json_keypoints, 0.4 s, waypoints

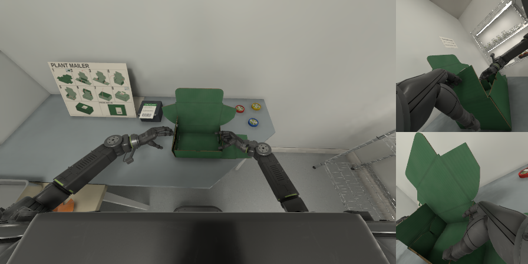R 455 -100 72, -10 97 -20, 99 10 -4, 53, tips 16 -7 103, 13 82 106, 5 37 62, -8 34 55, -18 33 50. L 430 150 106, 15 -71 -69, -40 60 -70, 81, tips 12 9 104, 18 -88 105, 3 -89 105, -11 -88 102, -23 -86 87. Base. Head 0 56. Camera 119 2 637, 56 0 -83, 0 -100 0
{"right": {"points": [467.0, -217.0, 95.3, 418.2, -103.5, 73.2, 491.3, -96.5, 69.9], "thumb": [15.9, -6.9, 103.5], "index": [12.9, 81.7, 105.6], "middle": [4.9, 36.6, 62.4], "ring": [-8.5, 33.9, 55.4], "little": [-18.2, 33.0, 50.0]}, "left": {"points": [411.4, 234.8, 188.7, 409.8, 180.0, 70.7, 449.9, 120.1, 140.9], "thumb": [12.3, 8.7, 103.6], "index": [17.6, -87.8, 104.5], "middle": [3.4, -89.2, 105.0], "ring": [-10.5, -88.4, 101.9], "little": [-23.3, -86.0, 86.8]}, "base": [0.0, 0.0, 0.000], "head": [0.001, 0.977]}

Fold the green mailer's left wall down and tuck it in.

{"right": {"points": [467.0, -217.4, 85.7, 419.8, -103.5, 64.7, 489.6, -96.9, 60.9], "thumb": [1.0, -3.9, 102.5], "index": [5.3, 80.0, 104.7], "middle": [4.9, 35.6, 62.4], "ring": [-8.5, 34.2, 55.3], "little": [-18.0, 33.0, 50.1]}, "left": {"points": [416.8, 182.6, 174.4, 425.2, 131.8, 56.4, 449.4, 69.4, 122.2], "thumb": [12.9, 2.5, 104.9], "index": [17.3, -82.0, 105.4], "middle": [3.5, -83.4, 105.3], "ring": [-10.5, -83.3, 101.9], "little": [-23.7, -83.8, 88.2]}}
